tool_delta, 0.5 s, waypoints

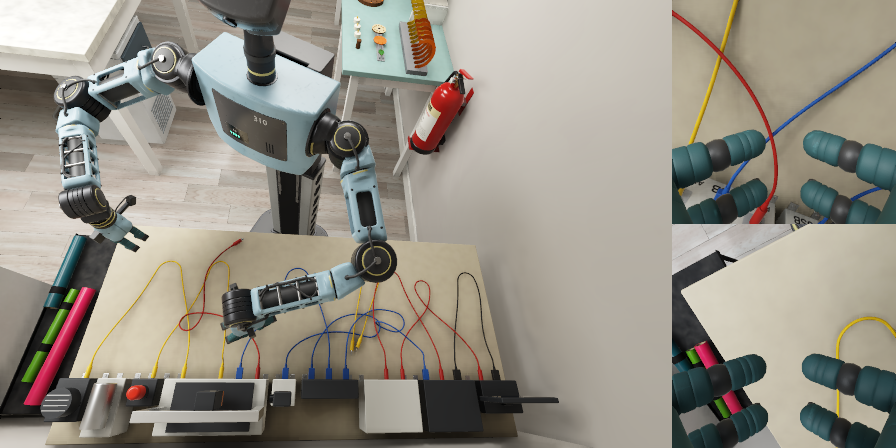R -490 883 364, 0 100 1, 91 0 -41, 20, tips 19 -18 109, 19 18 109, -19 18 109, -19 -18 109. L -119 899 138, 0 100 0, 89 0 46, 21, tips 19 19 109, 19 -18 109, -19 -18 109, -19 19 109. Base. Camera 984, 11 88 46, 99 -13 0

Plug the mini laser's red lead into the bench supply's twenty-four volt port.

R500499500500500500501t500500500i500501500m500500500r500500501 L618515500499501415499t500500501i500500500m500500500r500500500 B500500500
